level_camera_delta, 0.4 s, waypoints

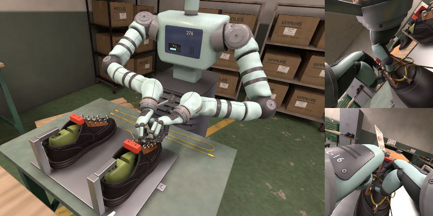R -17 393 446, 27 83 -49, -57 -27 -78, 0, tips 15 32 90, 16 45 91, 5 37 55. L -3 381 437, -40 75 -53, 52 66 55, 0, tips 15 -32 91, 16 -43 92, 5 -37 55. Base. Camera 491, 3 50 86, 100 -6 0

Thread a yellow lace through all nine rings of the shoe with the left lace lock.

R499498502501501504500t502511495i502489494m500501498 L499499500501501504501t500504500i500497500m500500500 B500500500
